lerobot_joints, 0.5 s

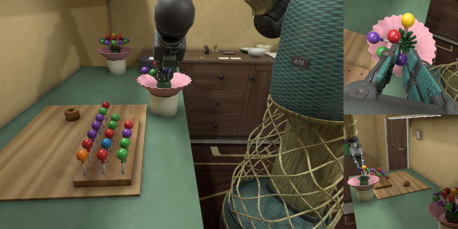R joints 139 11 31 113 -53 -86 -6, 594 -189 192, -27 -65 -71, -91 42 -4, 19. Torso joints 615. Camera 917 392 380, -46 -76 -46, -86 51 2
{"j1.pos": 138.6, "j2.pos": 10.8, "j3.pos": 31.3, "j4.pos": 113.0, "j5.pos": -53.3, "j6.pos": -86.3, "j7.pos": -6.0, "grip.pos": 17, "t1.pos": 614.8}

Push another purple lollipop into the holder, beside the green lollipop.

{"j1.pos": 138.3, "j2.pos": 11.4, "j3.pos": 31.5, "j4.pos": 113.3, "j5.pos": -53.9, "j6.pos": -86.3, "j7.pos": -5.6, "grip.pos": 10, "t1.pos": 614.9}
